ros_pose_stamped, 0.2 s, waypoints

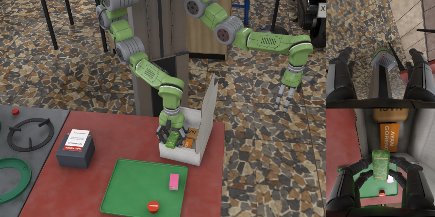R 419 -129 116, 0 -1 -100, 61 80 -1, 34, tips 18 -24 146, 18 26 146, -18 25 146, -18 -25 146. L 405 386 145, 0 0 -100, 57 -82 0, 126, tips 18 74 147, 18 -74 147, -18 -74 147, -18 74 147. Base. Camera 1348 -449 1179, -70 22 -68, 33 94 -4
right_pose: {position: {x: 0.4195, y: -0.1288, z: 0.1162}, orientation: {x: 0.320, y: 0.948, z: -0.004, w: 0.002}}
right_gripper: {position: 0.0336}
right_thumb: {thumb_x: 0.0184, thumb_y: -0.0235, thumb_z: 0.1464}
right_index: {index_x: 0.0184, index_y: 0.0261, index_z: 0.1463}
right_middle: {middle_x: -0.0184, middle_y: 0.0250, middle_z: 0.1460}
right_ring: {ring_x: -0.0184, ring_y: -0.0247, ring_z: 0.1462}
left_pose: {position: {x: 0.4050, y: 0.3862, z: 0.1454}, orientation: {x: 0.954, y: 0.299, z: 0.002, w: 0.001}}
left_gripper: {position: 0.1261}
left_thumb: {thumb_x: 0.0184, thumb_y: 0.0740, thumb_z: 0.1466}
left_index: {index_x: 0.0184, index_y: -0.0741, index_z: 0.1465}
left_middle: {middle_x: -0.0184, middle_y: -0.0741, middle_z: 0.1465}
left_ring: {ring_x: -0.0184, ring_y: 0.0741, ring_z: 0.1465}
base: {forward: 0.0000, left: 0.0000, turn_left: 0.000}

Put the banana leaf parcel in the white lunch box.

right_pose: {position: {x: 0.4019, y: -0.0881, z: 0.1168}, orientation: {x: 0.321, y: 0.947, z: -0.002, w: 0.000}}
right_gripper: {position: 0.0188}
right_thumb: {thumb_x: 0.0184, thumb_y: -0.0126, thumb_z: 0.1428}
right_index: {index_x: 0.0184, index_y: 0.0103, index_z: 0.1418}
right_middle: {middle_x: -0.0184, middle_y: 0.0091, middle_z: 0.1410}
right_ring: {ring_x: -0.0184, ring_y: -0.0100, ring_z: 0.1419}
left_pose: {position: {x: 0.4050, y: 0.3859, z: 0.1456}, orientation: {x: 0.954, y: 0.299, z: 0.003, w: 0.001}}
base: {forward: -0.0001, left: 0.0001, turn_left: 0.000}
